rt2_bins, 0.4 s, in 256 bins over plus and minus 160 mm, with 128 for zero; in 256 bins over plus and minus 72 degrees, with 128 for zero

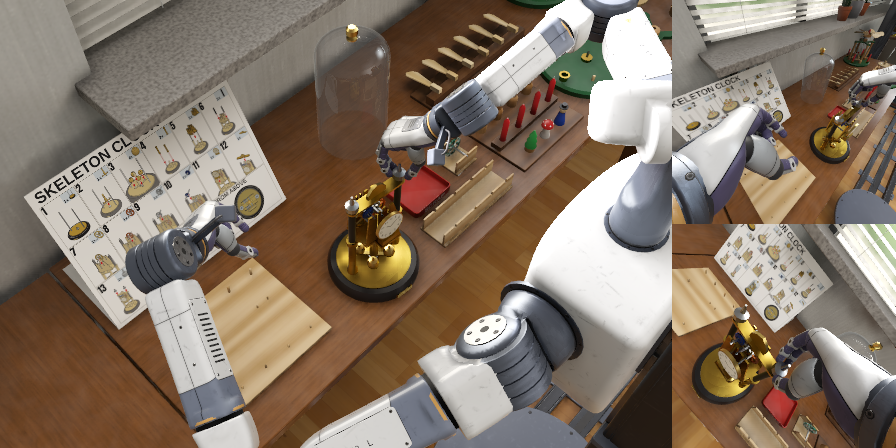R 480 -47 260, 1 0 -100, 93 36 1, 18, tips 15 31 124, 24 65 125, 6 63 125, -10 42 56, -22 42 51. L 504 295 364, -24 -52 -82, -91 42 0, 21, tips 16 -22 124, 15 -72 126, 6 -43 74, -10 -40 66, -22 -39 59. Base. Camera -87 645 1322, 43 -40 -81, -70 -71 -2

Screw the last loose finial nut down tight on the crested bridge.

0 128 129 128 129 128 45 246 128 128 128 128 128 128 128 128 128 128 128 128 128 128 128 128 128 128 128 128 128 199 128 128 128 128 128 128 128 128 128 128 128 128 128 128 128 128 128 128
